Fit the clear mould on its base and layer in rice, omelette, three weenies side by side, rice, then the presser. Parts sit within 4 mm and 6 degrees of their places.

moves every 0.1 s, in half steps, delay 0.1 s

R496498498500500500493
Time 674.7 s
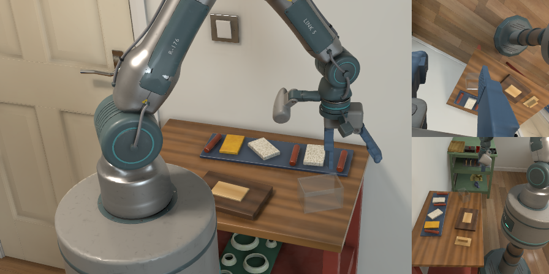C533 R558737576500600500401500512090e499599560

R498508508500492500500
R498524523500478500500
R500538538500456500500
R498542543500432500500
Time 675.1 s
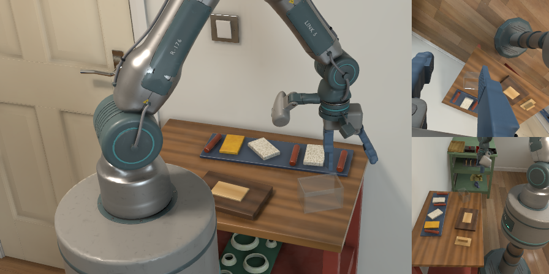C533 R558740580500600500400500502083e501600561

R498542543500418500500
R499542541503412499500
R499542541503412499500
R499542541501412498500
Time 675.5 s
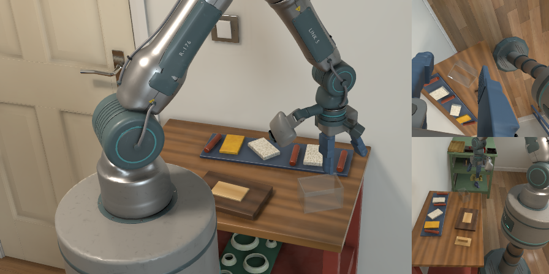C533 R558750589500600500416500446083e507606568

R497540540500414500500
R499542541500414500500
R499542539500414500500
R499542541501412498500
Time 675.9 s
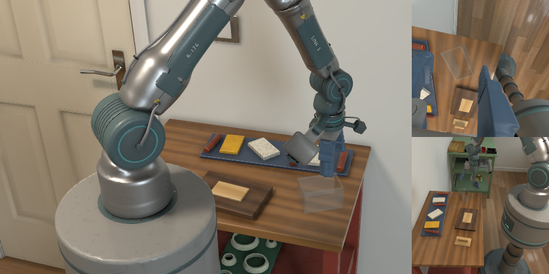C533 R558759598499600500463499407083e512612575

R498546539503424499500
R497552534502442501500
R499550522500466500500
R499538511501484498500
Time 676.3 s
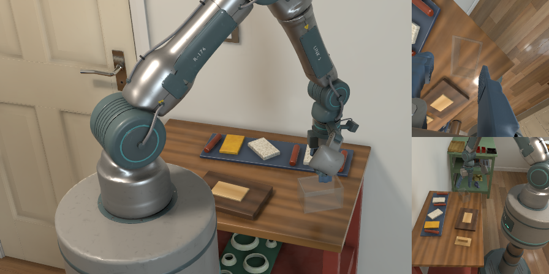C533 R558770605499600500511500401083e517620582

R497520501
hold
hold
hold
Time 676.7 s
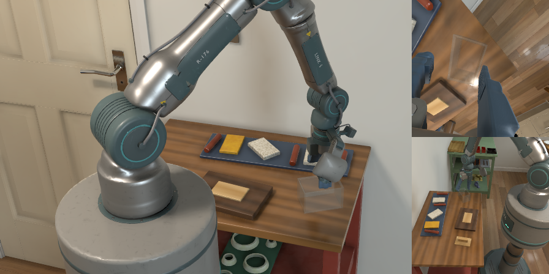C533 R558774606500600500515500401083e519625584

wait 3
R496496498
R495494496
hold
hold
R498498499
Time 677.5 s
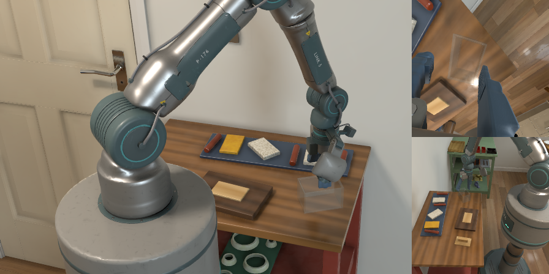C533 R558773606500600500515500401083e519624584

hold
R499512497
R498536495
R498546495
R497540497
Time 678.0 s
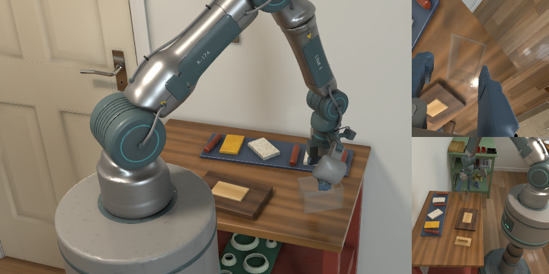C533 R558777606500600500515500401083e521627585

R498522499
R497508503
hold
hold
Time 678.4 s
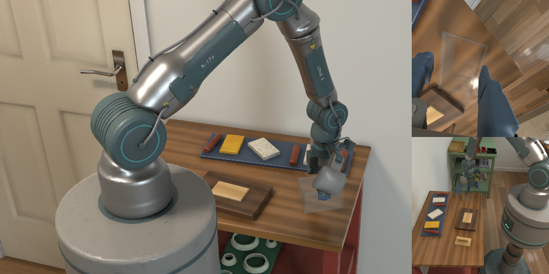C533 R558783606500600500515500401083e523631586

R498498499500500500485
hold
hold
hold
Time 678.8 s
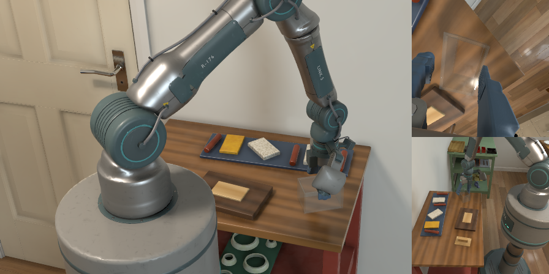C533 R558783606500600500515500401076e523631587

hold
hold
R491476500
R479456502500502500500
R446450508501510498500
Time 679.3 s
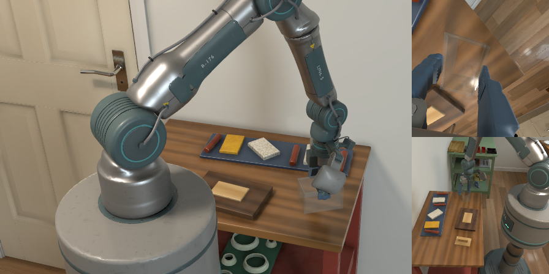C533 R557782606499600500515500401070e522630587

R410460513500520500500
R390472519500528500500
R387478520500534500500
R386484518502536501500
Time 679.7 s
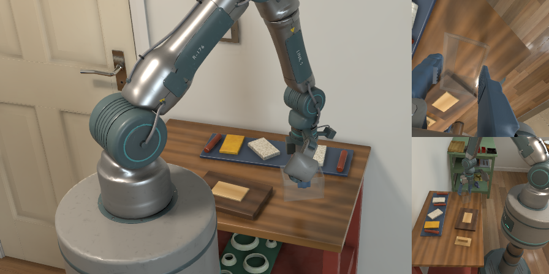C533 R542774609501600500502500400070e512620589

R388484519502536501500
R388484519501536503500
R385484520501536503500
R385488520500536500500
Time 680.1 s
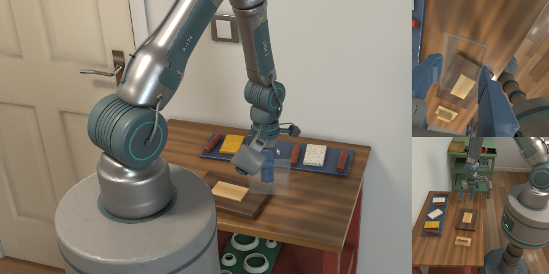C533 R519771613501600500477500403070e500614595

R390490518500532500500
R407498516501524503500
R424508511501514503500
R455518506
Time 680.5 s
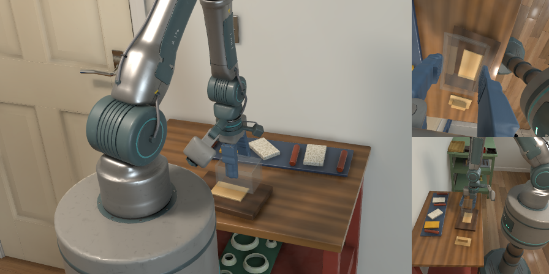C533 R498769617501600500455500411070e487611602

R483520503
R497512501
hold
hold
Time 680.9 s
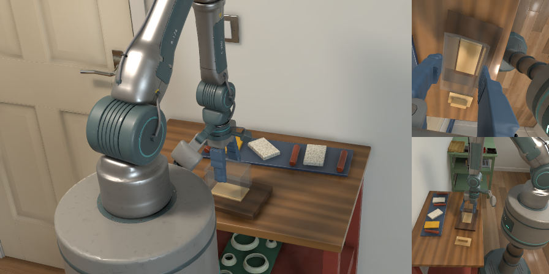C533 R492773618500600500453500412070e486614607

hold
hold
hold
R499498497
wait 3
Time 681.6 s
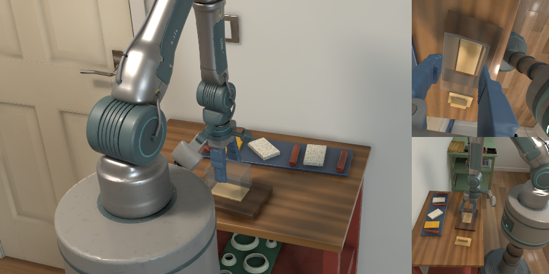C533 R492773618500600500453500411070e486614607

R499510502
R499522502
R499524502
R500514500
R499504497
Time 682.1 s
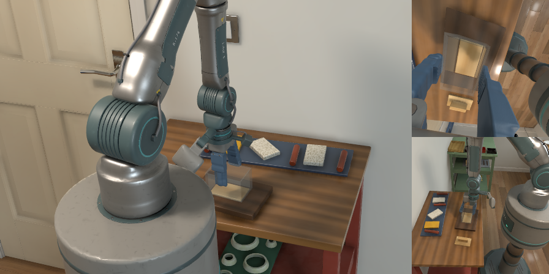C533 R493777619500600500454500411070e488618610

hold
R499500497500498500500
hold
hold
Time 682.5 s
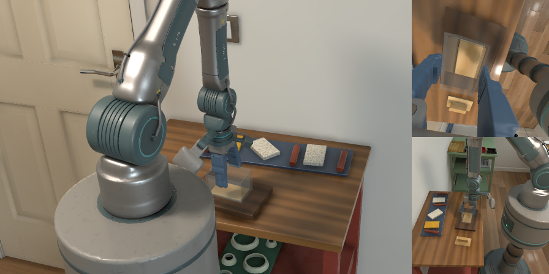C533 R493778619500600500454500411070e488618611

hold
R497500497500500500512
hold
hold
R498498499
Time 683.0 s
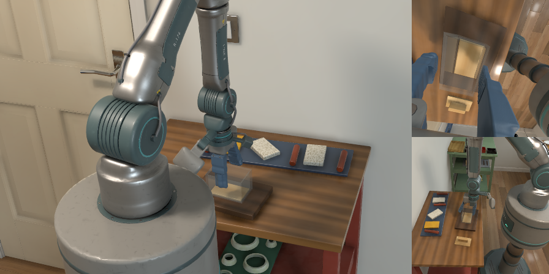C533 R493778618500600500454500411082e488619611

hold
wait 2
R495472496
R501450498500504500483
R527442519500514500500
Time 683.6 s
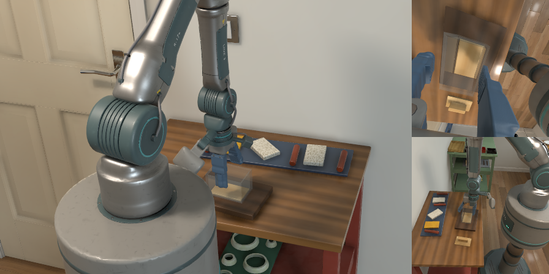C533 R493777618500600500454500411082e487617610

R559454545497528501500
R582476566497546503500
R590498572496560505500
R590512572496566505500
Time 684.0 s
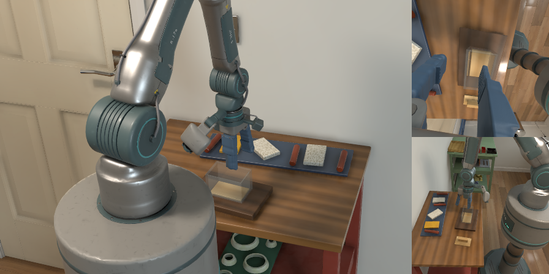C533 R503768626499600499438498421065e488612604

R590514572497568503500
R588514572498568504500
R588516572498566504500
R587516573500566504500
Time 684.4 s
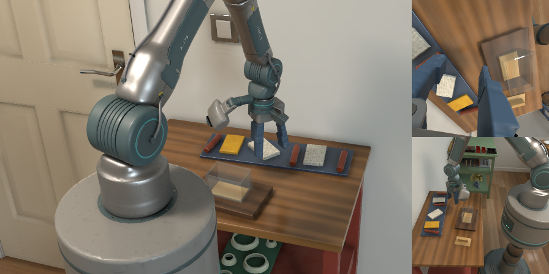C533 R522771642494600497409493459065e497622608

R589518574500566504500
R587518573502564505500
R584522570503558503500
R573526562504542502500
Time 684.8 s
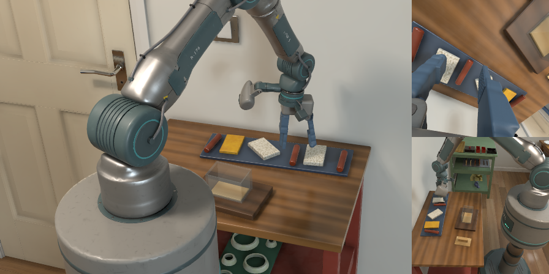C533 R540775657488599499401488505065e507637612

R557530548502522501500
R530528525503508499500
R509524509
R498514499
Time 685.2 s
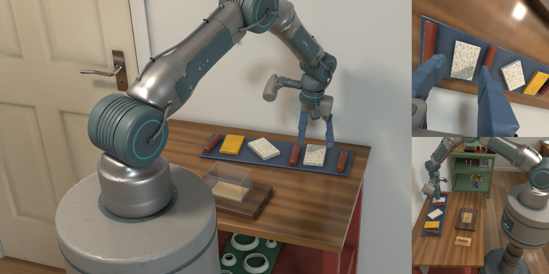C533 R553781668486599502404486526065e513652615

hold
R496498498
hold
hold
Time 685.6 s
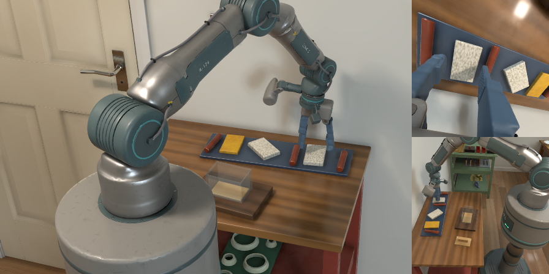C533 R553784668487599503404486526065e514653615

R520504494497500492460
R542510491496500485460
R547518489496498480460
R537520491497498483465
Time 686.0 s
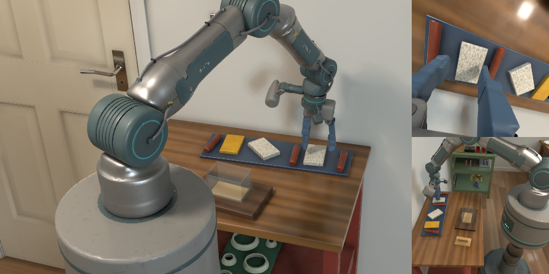C533 R557785667492600502404492526049e514654615

R519520493497500488500
R506516496
hold
hold
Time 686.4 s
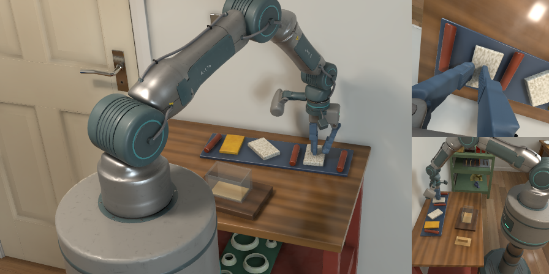C533 R562789666500600500403500525014e515657616

R503502495
R507502494
R507502494
R499498497501500503540
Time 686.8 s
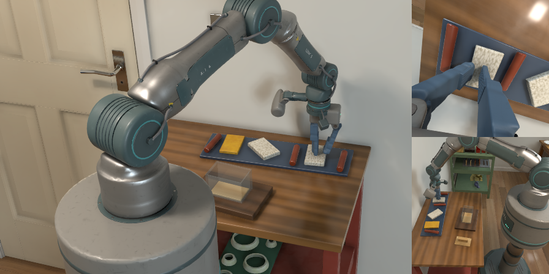C533 R563789666500600500403500525014e515658616

R479484502503500508540
R463468505504500515540
R452466509505498518540
R451476510505500518528
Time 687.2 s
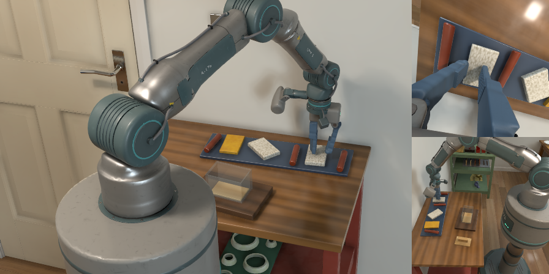C533 R560787666495600501403495525038e515656615

R466490506
R486494502500500504500
hold
hold
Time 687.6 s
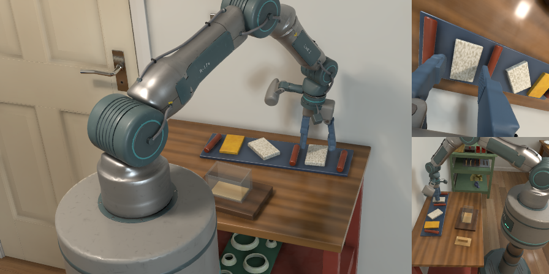C533 R554784668487599503404487525066e514654615

hold
R496514498502500501500
R496532498
R496536498
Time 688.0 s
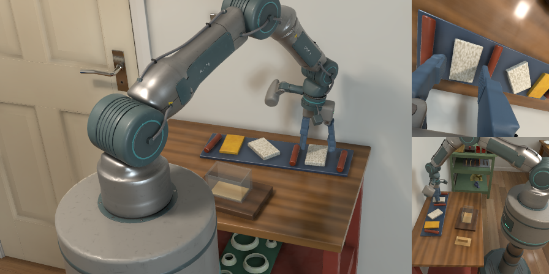C533 R554786668486599504404486525066e514655615

R498524499
R501510498
R502502496
hold
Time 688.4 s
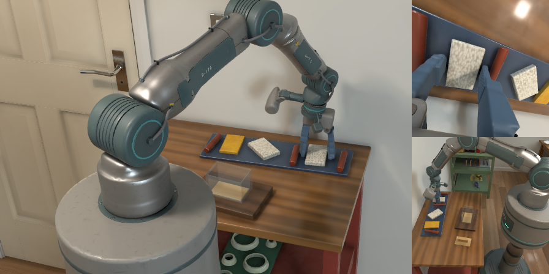C533 R554791668486599504404486525066e516660616

hold
R498496499501500498488
hold
hold
hold
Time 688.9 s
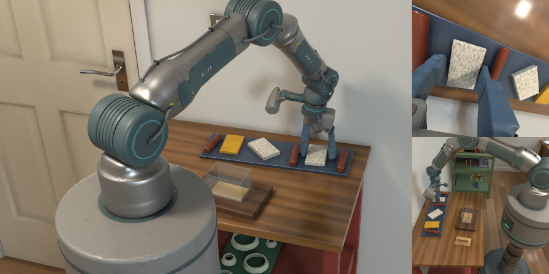C533 R554791668487599504404486525066e516659616

hold
hold
hold
hold
R495472496
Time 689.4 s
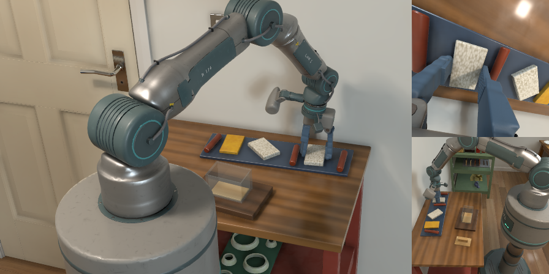C533 R554791668487599504404486525055e516659616

R489450490500498500500
R462438472500488500500
R432446447500474500500
R414454434500456500500
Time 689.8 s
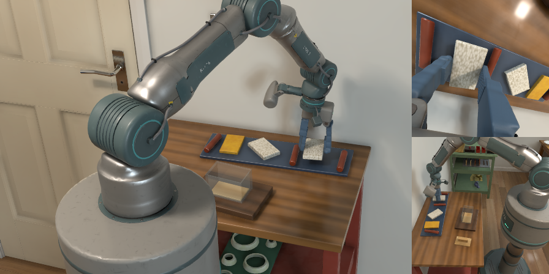C533 R551784666487599504403486522055e514651614

R409462429499442502500
R409466429497434501500
R409468429497432501500
R409468429497434501500
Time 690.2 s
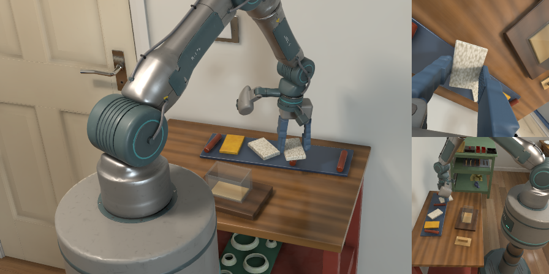C533 R534776652487599499402487485055e506634611

R410470428497434501500
R410468428497434501500
R410470428497434501500
R409474429499436502500
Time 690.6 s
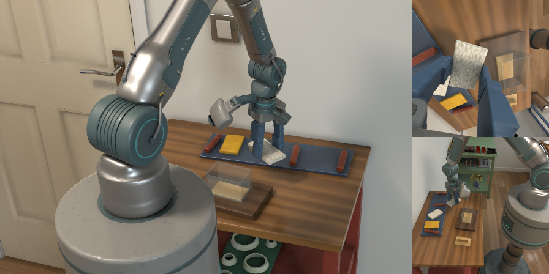C533 R516770638489599492420487442055e496621607

R413480431499440502500
R422490440497456501500
R437502451497474501500
R461514469497488501500
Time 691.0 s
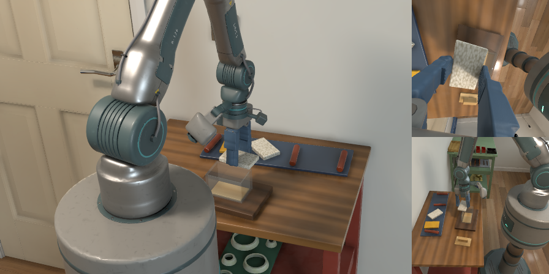C533 R499766624493599488450487415055e486612605

R481520484
R494514495
hold
hold
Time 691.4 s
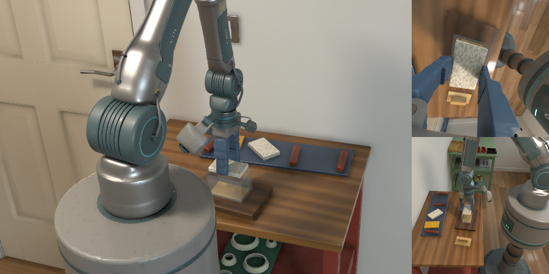C533 R493770620493599487455485412055e485614607

hold
R498502499503500499500
R498506499
R498506499
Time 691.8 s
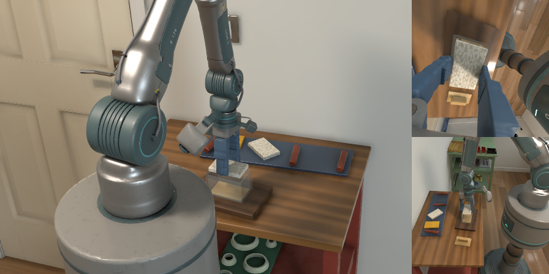C533 R494770620494599487455486412055e485614607

R498504499
R498502499
hold
hold
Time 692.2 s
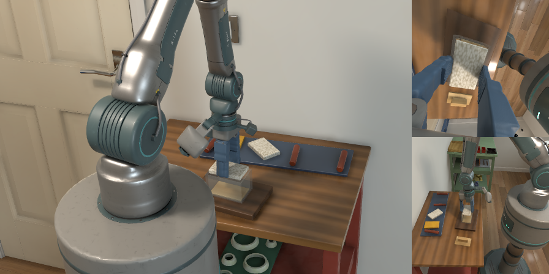C533 R494771620494599488454486412055e486615608

hold
R497498497500498500508
hold
hold
R498498499
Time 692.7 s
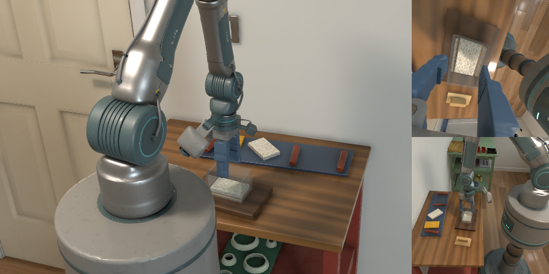C533 R494771620494599488455486412063e486615608

hold
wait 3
R497484512501504498503
R497474530501510498500
R496478562500530500500
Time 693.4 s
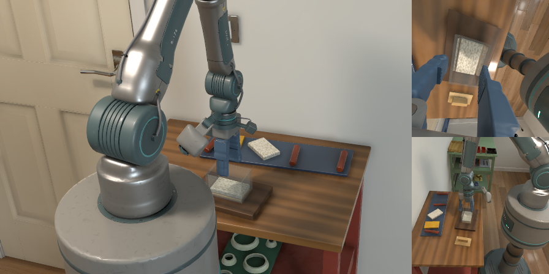C533 R494770622494599488453487412063e485614608

R495494588500552500500
R493504605500570500500
R493510607502576501500
R493510607502578501500
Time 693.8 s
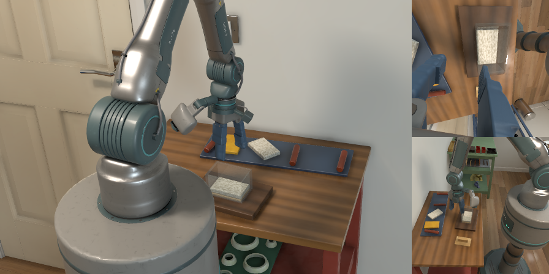C533 R493769640490599490424486437066e482616612

R493510607502578501500
R494512608503578499500
R494514608503578499500
R494518603503576499500
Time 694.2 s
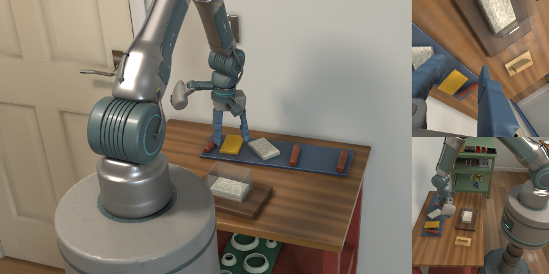C533 R492772662487599497402487487066e481624619

R495524597503568499500
R497536573503546499500
R498542547503522499500
R499538522504508500500
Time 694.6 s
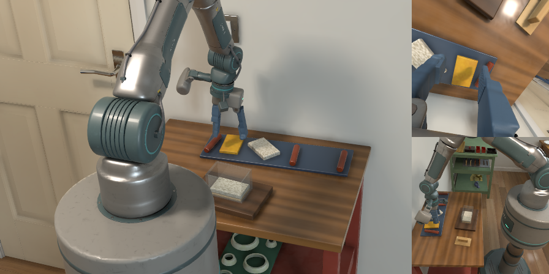C533 R491778680487599502405487527066e480634627

R500526504
R499512497
R499502497
hold
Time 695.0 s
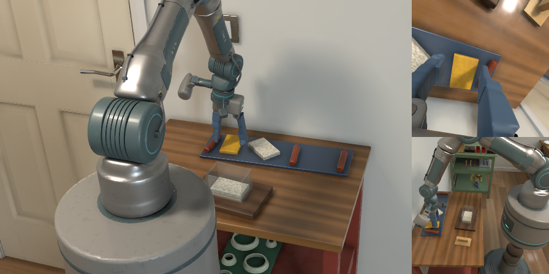C533 R491784682487599504405486529066e480640630

hold
hold
R500518500500498500500
R499536502
R500542500
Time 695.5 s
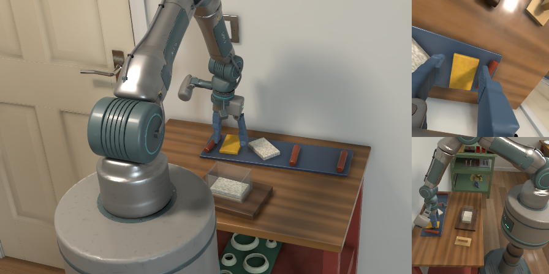C533 R491786682487599504405486528066e480641630

R500528500
R502512496
R502502496
R502498496
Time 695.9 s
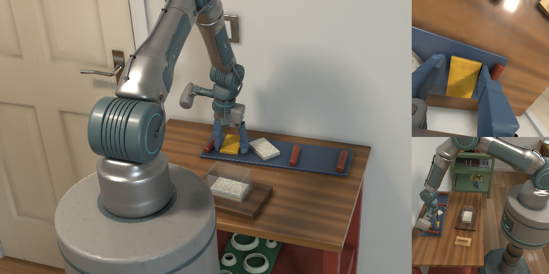C533 R492792683487599504405486528066e482646633

hold
R499498497500500500488
hold
R498496499
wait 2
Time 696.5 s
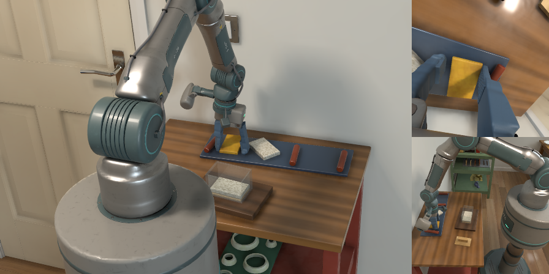C533 R492792682487599504405486528066e482646633

hold
hold
hold
hold
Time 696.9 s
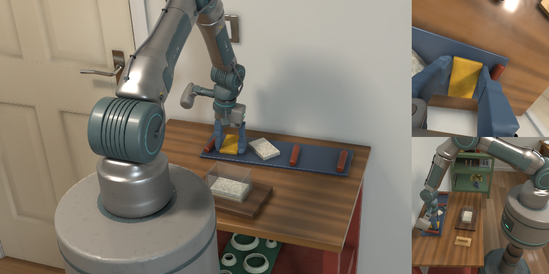C533 R492792682487599504405486528055e482646633

hold
R498474495
R500448485500496500500
R505434452500480500500
R506438415500462500500
